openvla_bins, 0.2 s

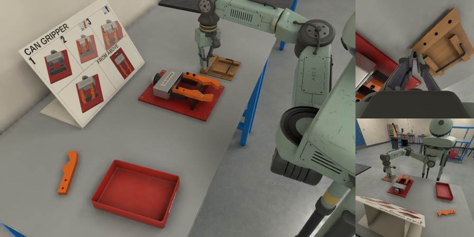R 112 -222 1156, 1 70 71, 94 -26 24, 9. Base. Camera 712, -2 -70 -71

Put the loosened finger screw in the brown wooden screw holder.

129 128 129 128 128 128 14 128 128 128
